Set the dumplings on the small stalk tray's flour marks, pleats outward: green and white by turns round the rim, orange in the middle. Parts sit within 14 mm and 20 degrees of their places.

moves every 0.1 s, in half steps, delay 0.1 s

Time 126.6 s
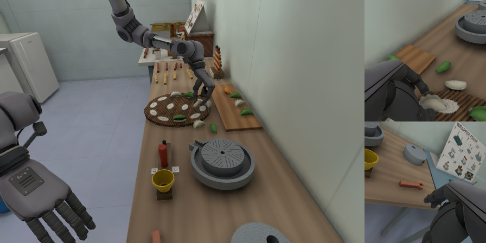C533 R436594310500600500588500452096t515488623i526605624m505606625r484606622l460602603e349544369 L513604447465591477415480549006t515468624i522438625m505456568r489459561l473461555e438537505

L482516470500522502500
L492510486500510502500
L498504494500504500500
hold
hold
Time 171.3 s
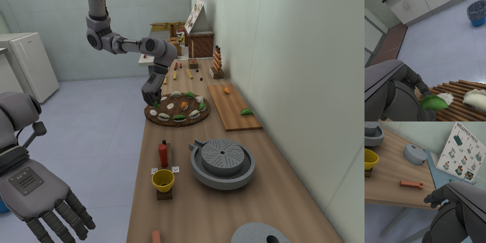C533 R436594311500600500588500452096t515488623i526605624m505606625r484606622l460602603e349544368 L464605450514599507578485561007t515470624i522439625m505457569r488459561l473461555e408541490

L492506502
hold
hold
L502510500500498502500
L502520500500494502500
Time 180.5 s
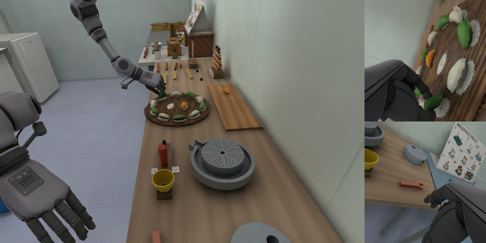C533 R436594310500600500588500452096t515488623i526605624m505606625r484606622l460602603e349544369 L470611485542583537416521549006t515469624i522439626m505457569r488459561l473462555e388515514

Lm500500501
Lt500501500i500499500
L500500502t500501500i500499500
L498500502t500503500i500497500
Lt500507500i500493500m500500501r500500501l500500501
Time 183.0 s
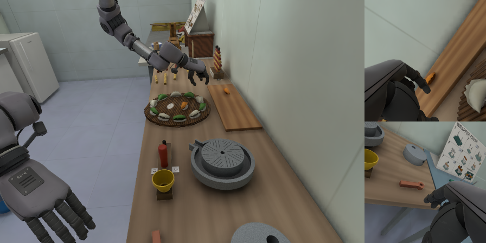C533 R436594310500600500588500452096t515488623i526605624m505606625r484606622l460602603e349544369 L522600491519593530402518505026t515482624i523425626m505457574r489460566l473462559e418530513

L620506515488472500500
L610512513488474500500
L596514513488478500500
L568518511492484498500
L542518506496488498500
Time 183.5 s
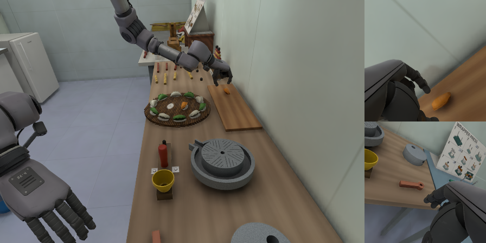C533 R436594310500600500588500452096t515488623i526605624m505606625r484606622l460602603e349544369 L549602494513597522403517482026t515482624i523425626m505457574r489460566l473462559e442538502

L520514502
hold
hold
hold
L500512500
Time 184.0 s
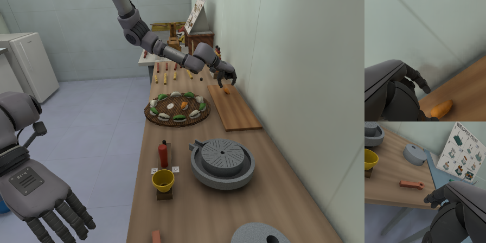C533 R436594311500600500588500452096t515488623i526605624m505606625r484606622l460602603e349544369 L553605495512597521404517478026t515482624i523425626m505457574r489460566l473462559e447539498

L500526500500502500500
L500532500
L498530500t500498500i500502500
L498522500t500495500i500506500
L500514500t500491500i499509500
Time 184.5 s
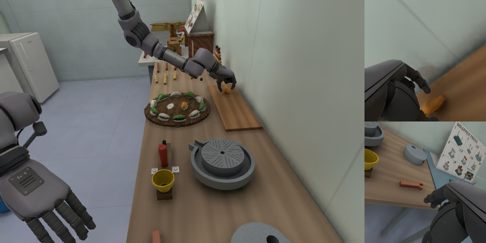C533 R436594310500600500588500452096t515488623i526605624m505606625r484606622l460602603e349544369 L553611495512597521404517479025t515481624i523426626m505457574r489460566l473462559e448541495

Lt500489500i499511500
L500502500t500489500i499508500
Lt500497500i500506500
Lt500501500i500502499
L500498500t500498499i499507498m500500499r500500499l500500499
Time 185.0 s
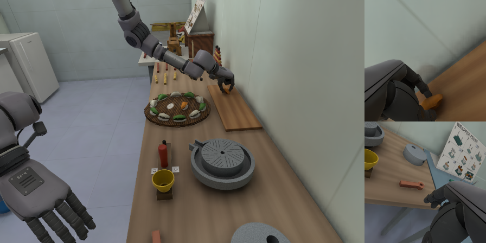C533 R436594310500600500588500452096t515488623i526605624m505606625r484606622l460602603e349544369 L553612494513597521404517479009t515471625i522437626m505457574r489460566l473462559e448541494

L500490500i500505498m500500497r500500497l500500498
L498478500t501495499l500500497
L486466494m500500497r500500497
L468458486500502500500m500500497r500499498l500499498
L436464473500506500500r500499498
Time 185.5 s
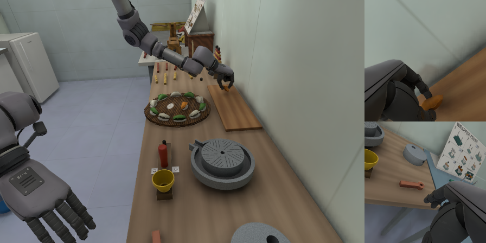C533 R436594311500600500588500452096t515488623i526605624m505606625r484606622l460602603e349544369 L551607494513597521404517479008t515470624i522439625m505457570r489460562l473462556e446540496

L410474463500508500500
L394484455500510500500
L393490453500510500500
L393494453500510500500
L389498453500510502500
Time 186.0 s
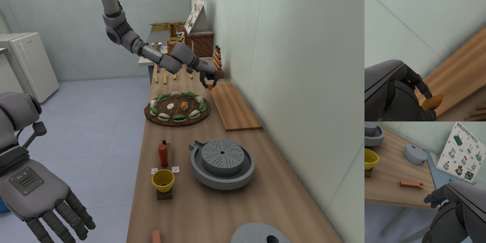C533 R436594310500600500588500452096t515488623i526605624m505606625r484606622l460602603e349544369 L527601483515597521403518487007t515470624i522439625m505457569r488459561l473461556e426538502

L391502453498508502500
L391504451498510500500
L389508453500510500500
L392512455500510500500
L402514457498508502500
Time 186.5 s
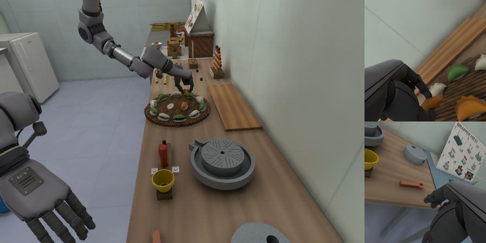C533 R436594310500600500588500452096t515488623i526605624m505606625r484606622l460602603e349544369 L498602471516597520402518495007t515470624i522439625m505457569r488459561l473461556e399535495

L414518463498508502500
L440520473
L458522484500504500500
L482514492
hold
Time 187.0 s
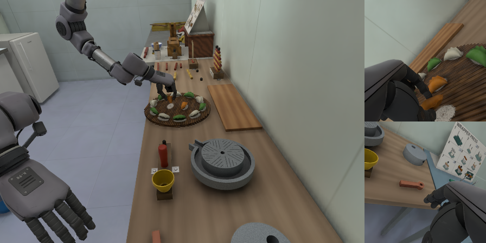C533 R436594310500600500588500452096t515488623i526605624m505606625r484606622l460602603e349544369 L481606464517597519402517500007t515470624i522439625m505457569r488459561l473461556e382529485

hold
hold
L500512500498502502500
L502522502
L502524502500502502500
L500522500t500497499
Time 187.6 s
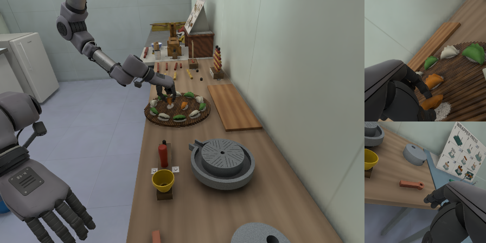C533 R436594310500600500588500452096t515488623i526605624m505606625r484606622l460602603e349544369 L481609464516597518401517500007t515470624i522439625m505457569r488459561l473461556e383530485

L500516500t500499500i500501500
L500508500t500501500i500499500
L500502500
Lt500501500i500499500
L498502500t500501500i500499500
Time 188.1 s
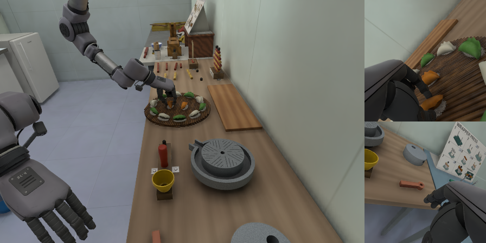C533 R436594311500600500588500452096t515488623i526605624m505606625r484606622l460602603e349544369 L481612464516597518401516501008t515471624i522438625m505457569r488459561l473461556e384531485

Lt500503500i500497500
Lt500507500i500493500m500500502r500500502l500500501
Lt500510500i501490500m500500504r500501503l500501502
Li501492500m500500504r500501504l500501503
Lm500500503r500501503
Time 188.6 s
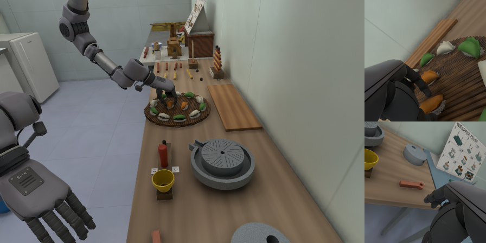C533 R436594310500600500588500452096t515488623i526605624m505606625r484606622l460602603e349544369 L481612464516597518401516501019t515478624i522430625m505457571r489459562l473462557e384531485

Li500498500l500500502
L500498500r500500501
L500490500m500499501
L498480500
L498466502
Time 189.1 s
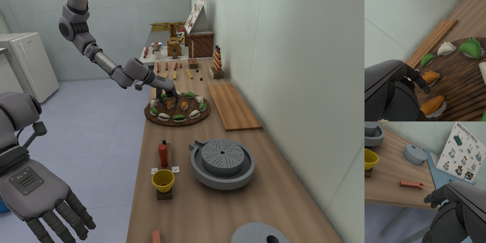C533 R436594310500600500588500452096t515488623i526605624m505606625r484606622l460602603e349544369 L481611464516597518401516501026t515482624i523426625m505457574r489460566l473462559e384530485

L498454504502500502500t500502500i500498500
L500448508504500510500t500505500i500495500
L498446512504502518500t501508500i501492500
L496448518506502526500t500510500i501490500
L492450522508502532500t500511500i501489500
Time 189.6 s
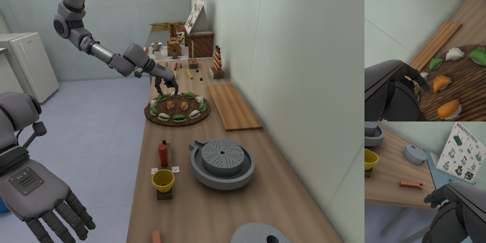C533 R436594310500600500588500452096t515488623i526605624m505606625r484606622l460602603e349544369 L480599466508598520400507502035t515488624i524419625m505456574r489460566l473462559e380528485

L492454524510504534500t500511500i501489500
L490460524510504532500t500511500i501489500
L490468524508502524500t500511500i501489500
L490476522504500514500t500511499i501492500
L494486514502500508500t501508499i501493499
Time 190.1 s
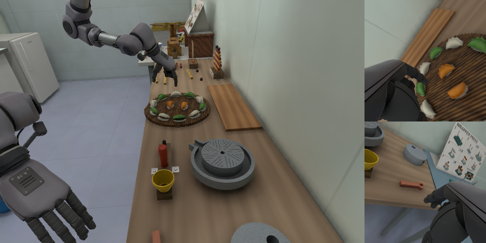C533 R436594310500600500588500452096t515488623i526605624m505606625r484606622l460602603e349544369 L476588472484595526402482504063t515506624i525400626m505456574r489460566l473462559e385529492

Lt500504499
hold
L500500500t500501500
hold
hold
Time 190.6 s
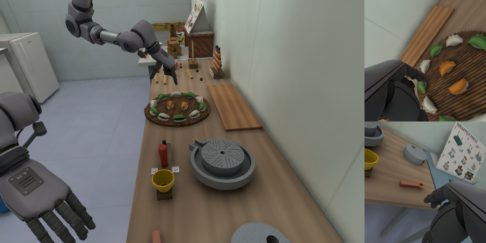C533 R436594310500600500588500452096t515488623i526605624m505606625r484606622l460602603e349544369 L476587474481595527402480504071t515512623i526395625m505456574r489460566l473462559e387528495

hold
hold
hold
hold
hold
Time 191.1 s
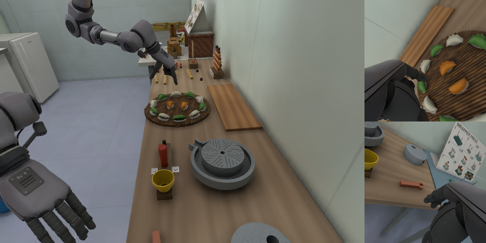C533 R436594310500600500588500452096t515488623i526605624m505606625r484606622l460602603e349544369 L476587474481595527402480504072t515512623i526395625m505456574r489460566l473462559e387528495

hold
hold
hold
hold
hold
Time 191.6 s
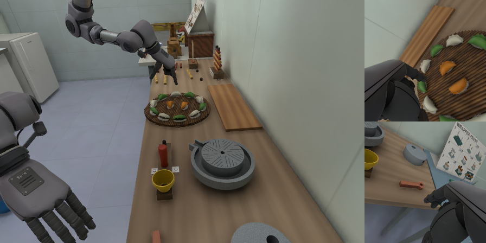C533 R436594310500600500588500452096t515488623i526605624m505606625r484606622l460602603e349544369 L476587474481595527402480504072t515512623i526395625m505456574r489460566l473462559e387528495

done
